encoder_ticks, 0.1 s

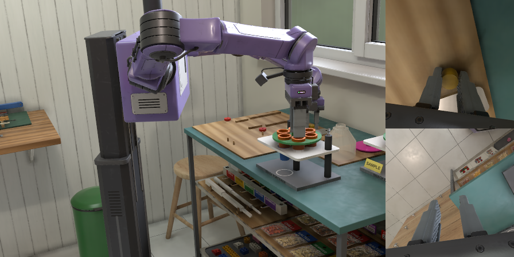R joints 156 62 23 111 -39 -93 54, 455 -355 266, 0 0 -100, -6 100 0, 32. L joints 92 38 42 48 -34 -68 -73, 604 437 24, 0 0 -100, 100 0 0, 27. Torso joints 724. Base. Camera 324 -1486 634, -11 95 -30, 99 10 -7
3819,2748,2315,3308,1603,986,2666,32,3093,2478,2521,2597,1657,1275,1220,27,724,0,0,2048

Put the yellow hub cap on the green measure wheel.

3818,2748,2315,3308,1603,986,2666,32,3093,2477,2521,2596,1658,1275,1219,0,724,0,0,2048
